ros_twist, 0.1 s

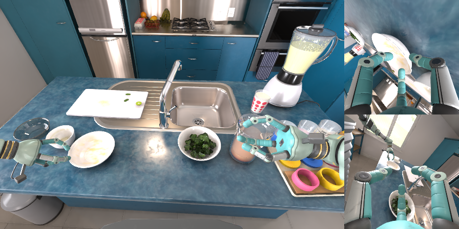R 393 -201 293, 21 98 0, 98 -21 0, 50, tips 0 -33 147, 29 16 146, -29 17 147. L 477 432 73, 32 -64 -70, -32 62 -72, 41, tips 0 27 146, 27 -15 147, -24 -14 147. Base. Head 0 43. Camera 108 1 644, 73 0 -68, 0 -100 0

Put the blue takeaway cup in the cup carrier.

right_twist: {linear: {x: 0.000, y: 0.000, z: 0.000}, angular: {x: 0.00, y: 0.00, z: 0.00}}
right_gripper: {position: 0.050}
right_thumb: {thumb_x: 0.000, thumb_y: 0.000, thumb_z: 0.000}
right_index: {index_x: 0.000, index_y: 0.000, index_z: 0.000}
right_middle: {middle_x: 0.000, middle_y: 0.000, middle_z: 0.000}
left_twist: {linear: {x: 0.020, y: -0.024, z: 0.227}, angular: {x: 0.15, y: -0.11, z: -0.34}}
left_gripper: {position: 0.039}
left_thumb: {thumb_x: 0.000, thumb_y: 0.000, thumb_z: 0.000}
left_index: {index_x: 0.000, index_y: 0.000, index_z: 0.000}
left_middle: {middle_x: 0.000, middle_y: 0.000, middle_z: 0.000}
cmd_vel: {linear: {x: 0.000, y: 0.000}, angular: {z: 0.00}}
head: {pan: 0.00, tilt: 0.00}
